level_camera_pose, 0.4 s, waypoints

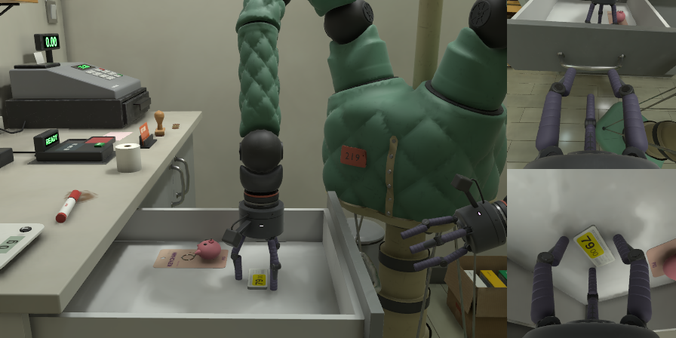R 12 455 849, 0 100 -1, -100 0 3, 74. L 285 386 812, -93 37 3, -16 -47 87, 56. Camera 466, 0 28 96, 100 1 0
R503614462500600499400500503074 L571597453407537503484453587056

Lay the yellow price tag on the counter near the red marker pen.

R503614462500600500400500503023
